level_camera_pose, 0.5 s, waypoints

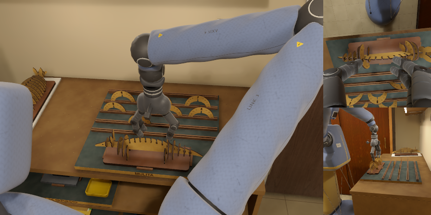R -51 761 758, -1 100 -1, -96 0 29, 78, tips 0 -51 177, 15 51 179, -15 49 178. Base. Camera 905, -2 65 76, 100 4 0
R487690439499600499404500529078t500500500i500500500m500500500 B500500500

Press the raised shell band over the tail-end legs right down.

R487691440497600500405498530077t500501502i500498499m500501500
